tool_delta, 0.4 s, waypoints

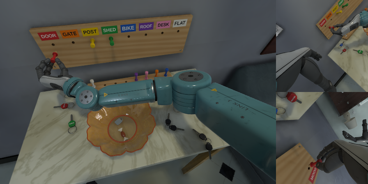R -302 287 390, -33 -21 92, -94 1 -34, 9, tips 14 33 124, 23 55 125, 7 59 125. L -467 263 178, 0 100 -1, 7 -1 -100, 96, tips 15 12 123, 21 -106 124, 4 -106 125. Base. Head -13 49. Camera 504, 0 75 66, 100 0 0

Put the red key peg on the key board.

R497499505499500500491t501508498i499496498m500497499 L500500500 B500500500
